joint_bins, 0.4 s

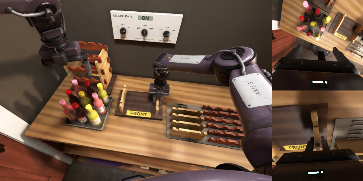R joints 87 27 -120 62 -65 18 -35, 551 -241 75, -13 4 -99, -31 -95 0, 25. L joints 134 21 -128 88 -72 41 150, 531 143 392, 0 0 -100, 0 -100 0, 110. Torso joints 819. Base. Head -12 50. Camera 133 -17 725, 62 -13 -77, -21 -98 0

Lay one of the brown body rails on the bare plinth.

149 146 131 154 115 127 118 57 128 128 128 127 128 128 128 255 128 128 128 128 128 128
